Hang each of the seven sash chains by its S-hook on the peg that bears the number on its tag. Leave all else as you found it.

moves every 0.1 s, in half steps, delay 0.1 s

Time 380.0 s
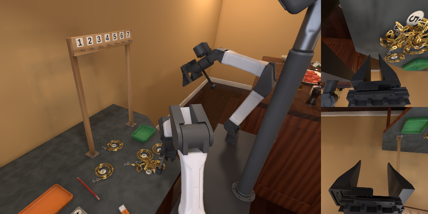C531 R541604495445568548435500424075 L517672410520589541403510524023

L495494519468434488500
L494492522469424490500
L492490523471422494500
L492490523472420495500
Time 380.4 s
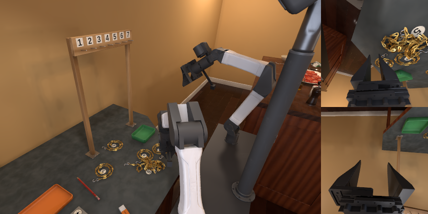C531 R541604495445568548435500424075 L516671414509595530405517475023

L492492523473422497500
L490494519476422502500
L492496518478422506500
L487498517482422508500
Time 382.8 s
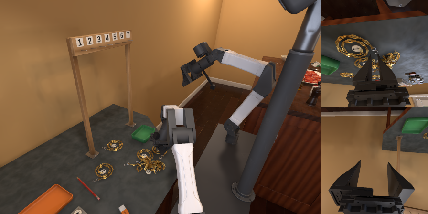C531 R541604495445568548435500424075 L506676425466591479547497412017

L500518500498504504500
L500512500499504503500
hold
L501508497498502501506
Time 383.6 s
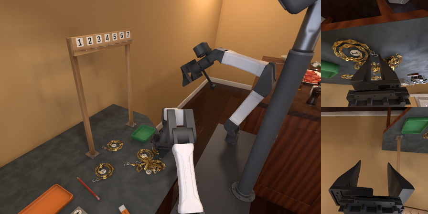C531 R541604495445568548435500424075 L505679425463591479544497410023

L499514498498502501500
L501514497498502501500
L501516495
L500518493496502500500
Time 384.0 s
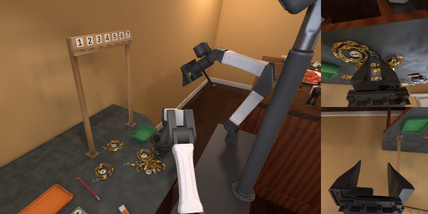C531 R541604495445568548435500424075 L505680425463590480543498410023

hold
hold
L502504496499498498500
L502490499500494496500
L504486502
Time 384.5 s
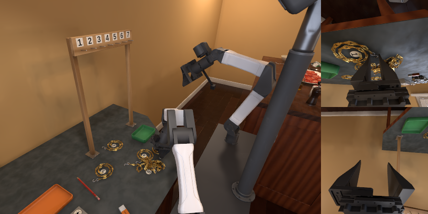C531 R541604495445568548435500424075 L505680425463591479544497410023

L502486508
L500496507
L496506505501500502500
L501512502
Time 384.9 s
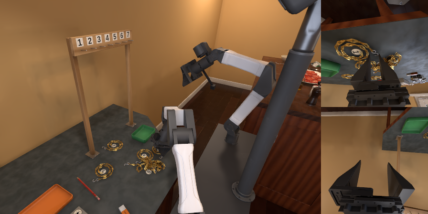C531 R541604495445568548435500424075 L506678426465591478545496411023

L497516499498502501500
L498516497498504501500
L498518497
L499522494497502502500
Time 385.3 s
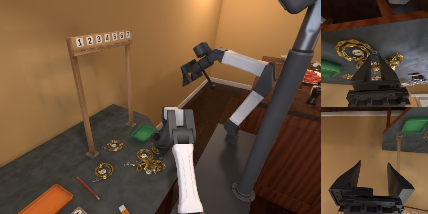C531 R541604495445568548435500424075 L506678427464591480543498410023

L500524493
L499528491496500500500
L504530491
hold
L498530489493500500500
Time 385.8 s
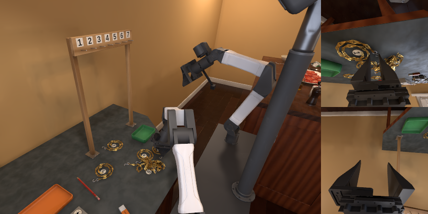C531 R541604495445568548435500424075 L506678427462591481543498410023

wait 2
L503522494496500500500
L501510495497500499500
L498492497499500498500
L503474501502500499500
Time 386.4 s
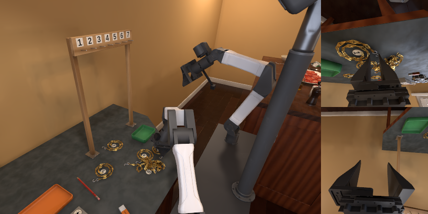C531 R541604495445568548435500424075 L505678426462590480543498410023

L502464503
L499460505504498500500
L500468507
hold
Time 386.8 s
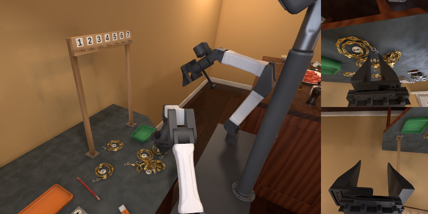C531 R541604495445568548435500424075 L505674426463591479543497410023

hold
hold
L499506498499512503494
L497518495499522505500
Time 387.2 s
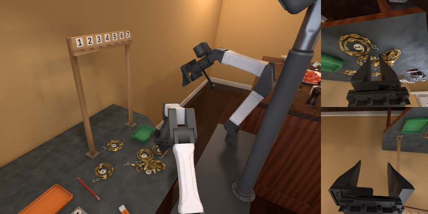C531 R541604495445568548435500424075 L506673426463591480542498409023

L495528491498516501500
L499528494499504498500
L504520500501500497500
L502516499499498498500
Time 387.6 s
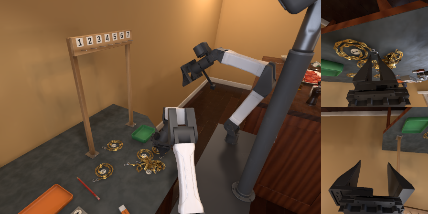C531 R541604495445568548435500424075 L505678425460590483535497406017

L502514496
L502512496499500498506
L498504501
hold
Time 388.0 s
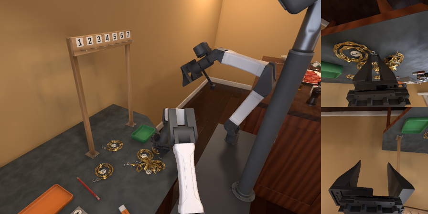C531 R541604495445568548435500424075 L505679425461590483535497406023

L499504503499498498500
L501510502
L500512500
L498512497499498498500
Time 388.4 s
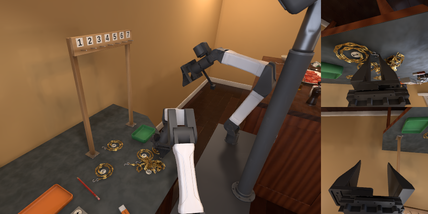C531 R541604495445568548435500424075 L505680426462591482536497407023

L499514494
L500516493496498498500
hold
L500516493
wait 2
L502506499499500498500
L505498504
L503498505500500500500
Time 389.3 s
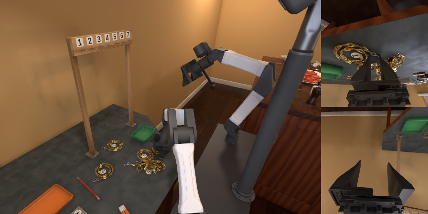C531 R541604495445568548435500424075 L506680426462591482535497407023

hold
L503506501499500498500
L503510498
L505510497
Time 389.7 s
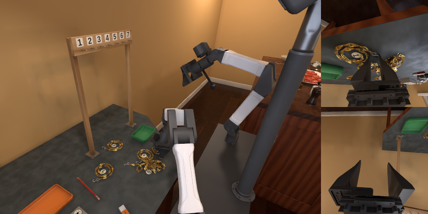C531 R541604495445568548435500424075 L506680426462591482536496407023

L502510496497500499500
L504512495
hold
hold
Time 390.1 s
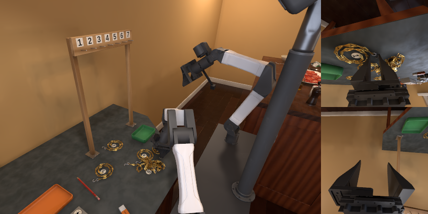C531 R541604495445568548435500424075 L506680426462591482536496407023

L502512496497500499487
hold
hold
L501512495497500499496
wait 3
L503512494
hold
hold
L501508495
L504500495
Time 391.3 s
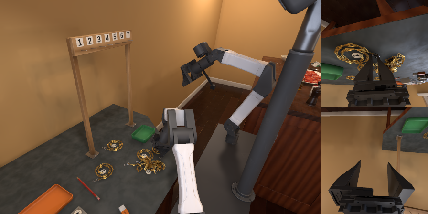C531 R541604495445568548435500424075 L506680426462591482536496407013

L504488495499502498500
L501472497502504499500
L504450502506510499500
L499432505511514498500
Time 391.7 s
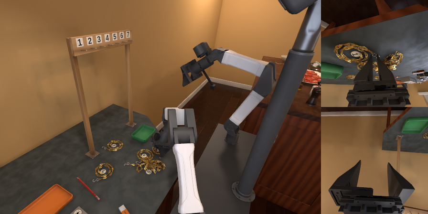C531 R541604495445568548435500424075 L506676425462591483533496406013

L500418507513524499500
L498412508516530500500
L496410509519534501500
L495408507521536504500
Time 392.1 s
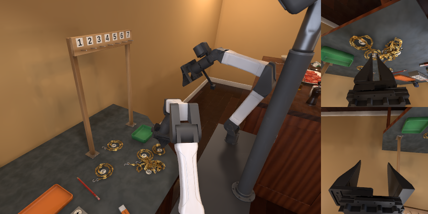C531 R541604495445568548435500424075 L505659428461592501515507401013

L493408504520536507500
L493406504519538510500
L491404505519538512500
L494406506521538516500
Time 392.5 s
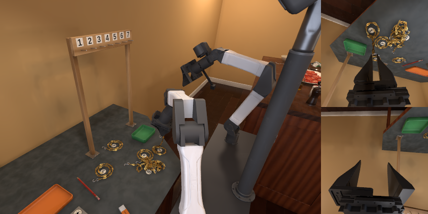C531 R541604495445568548435500424075 L504642429459588523489521403013

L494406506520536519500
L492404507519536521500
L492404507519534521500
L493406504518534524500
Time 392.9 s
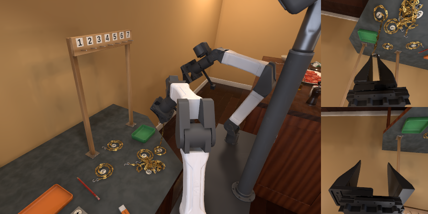C531 R541604495445568548435500424075 L503624431456578545463530412013

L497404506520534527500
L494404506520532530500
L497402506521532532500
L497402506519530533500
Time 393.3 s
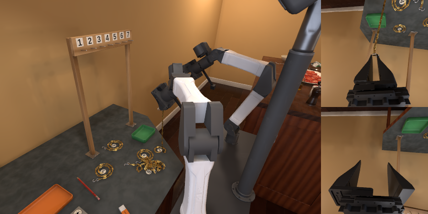C531 R541604495445568548435500424075 L502608431455565562441531425013

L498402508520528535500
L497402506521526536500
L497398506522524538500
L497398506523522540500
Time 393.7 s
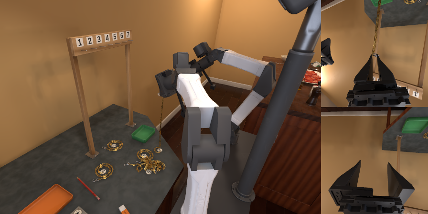C531 R541604495445568548435500424075 L501591433456546577422523441013

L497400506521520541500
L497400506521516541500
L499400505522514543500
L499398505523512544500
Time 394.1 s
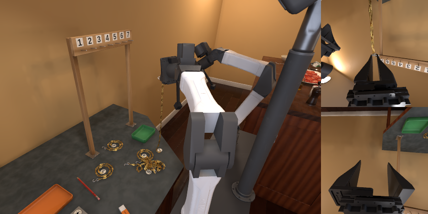C531 R541604495445568548435500424075 L501571435457521588411505455013

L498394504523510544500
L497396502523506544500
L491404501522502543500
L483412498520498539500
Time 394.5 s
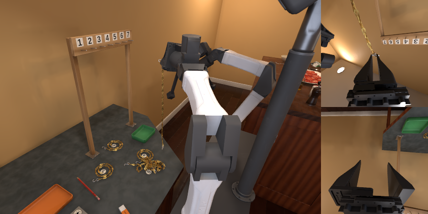C531 R541604495445568548435500424075 L499554436458496591411484458013

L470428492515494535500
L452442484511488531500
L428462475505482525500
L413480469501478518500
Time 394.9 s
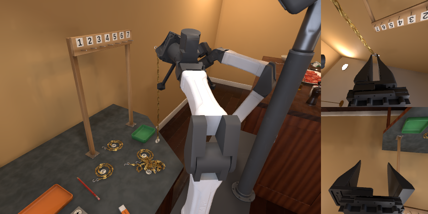C531 R541604495445568548435500424075 L490544434454483587419469450013

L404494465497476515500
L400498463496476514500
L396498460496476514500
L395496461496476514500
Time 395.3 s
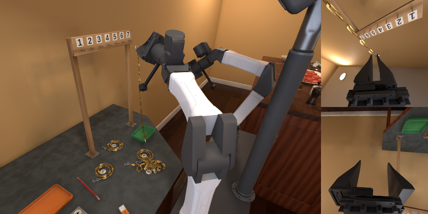C531 R541604495445568548435500424075 L470545427441482579432460439013

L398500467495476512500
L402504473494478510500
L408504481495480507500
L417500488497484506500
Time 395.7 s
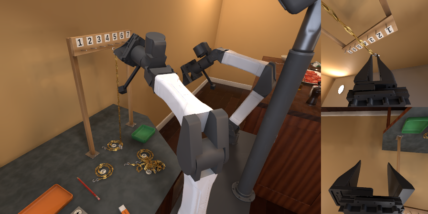C531 R541604495445568548435500424075 L451547422430482569444453432013

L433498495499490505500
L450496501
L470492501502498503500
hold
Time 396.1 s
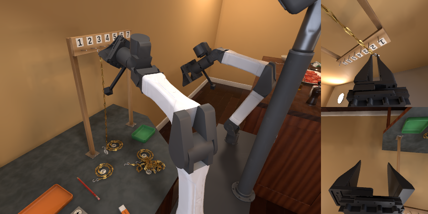C531 R541604495445568548435500424075 L440549422427482566449450430013

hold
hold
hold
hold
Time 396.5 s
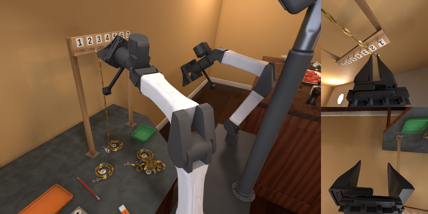C531 R541604495445568548435500424075 L440549421427482566449450430013

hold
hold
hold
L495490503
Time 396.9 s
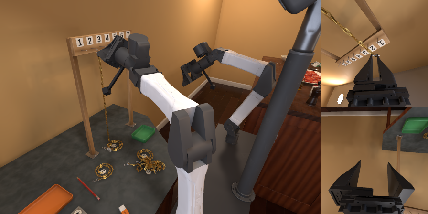C531 R541604495445568548435500424075 L440549421427482566449450430013

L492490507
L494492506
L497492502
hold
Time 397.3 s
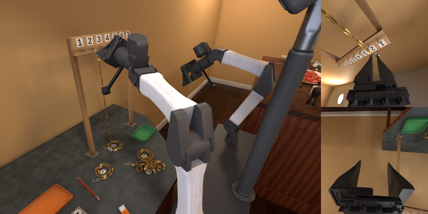C531 R541604495445568548435500424075 L439549422427482566449450430013

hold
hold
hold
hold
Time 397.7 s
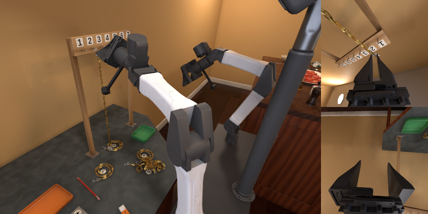C531 R541604495445568548435500424075 L439549422427482566449450430013

hold
hold
hold
hold
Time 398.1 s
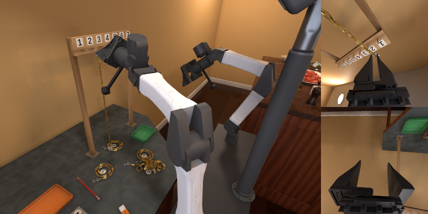C531 R541604495445568548435500424075 L439549422427482566449450430013

L488494503504500502500
L478496506504498502500
L472496507504496502500
L472496507504496502500
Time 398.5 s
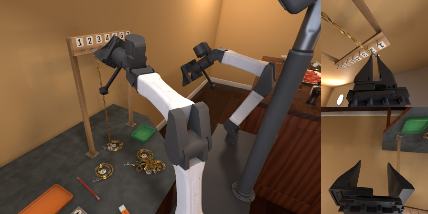C531 R541604495445568548435500424075 L435550423426481565450450429013

L472494507504496502500
L474494508
L481492507504498502500
L485492506
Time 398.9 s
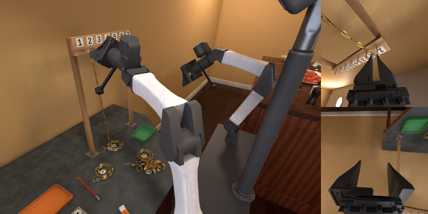C531 R541604495445568548435500424075 L431550425425481563452451428013

hold
hold
hold
hold
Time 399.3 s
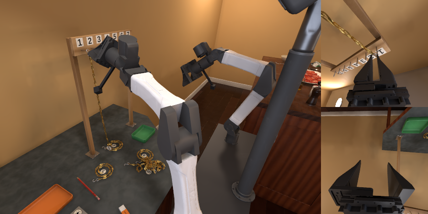C531 R541604495445568548435500424075 L430550426425480563452451427013

hold
hold
hold
hold
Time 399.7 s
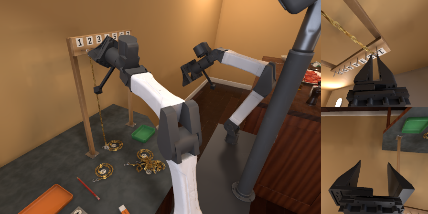C531 R541604495445568548435500424075 L430550426425480563452451427013

hold
hold
hold
hold
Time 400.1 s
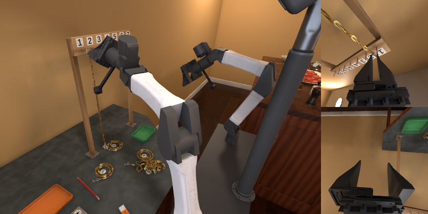C531 R541604495445568548435500424075 L430550426425480563452451427013

hold
hold
hold
hold
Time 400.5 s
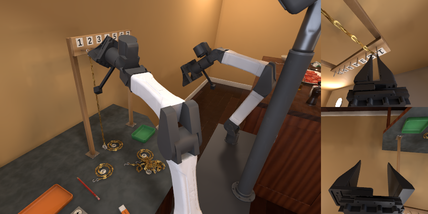C531 R541604495445568548435500424075 L430550426425480563452451427013

hold
hold
hold
hold
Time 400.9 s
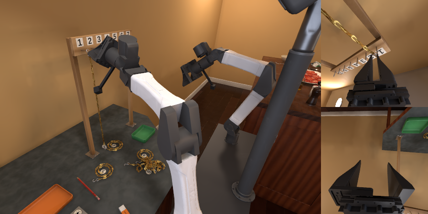C531 R541604495445568548435500424075 L430550426425480563452451427013

hold
L495494499
L493496500
L489496502
L487494505504498502500
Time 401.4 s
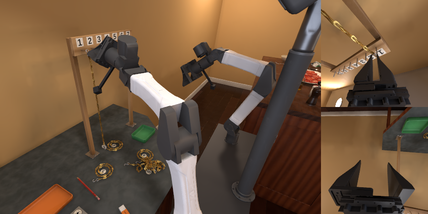C531 R541604495445568548435500424075 L429550426425481563452451427013

L483494507
L482498508504498502500
L482498508
L485498506
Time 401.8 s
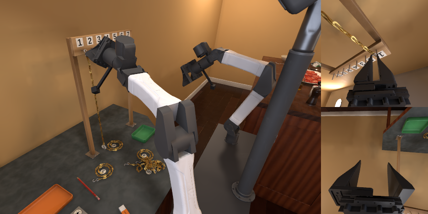C531 R541604495445568548435500424075 L426551427424479562453451426013

L490500503
L496504500500498500500
L496506500
hold
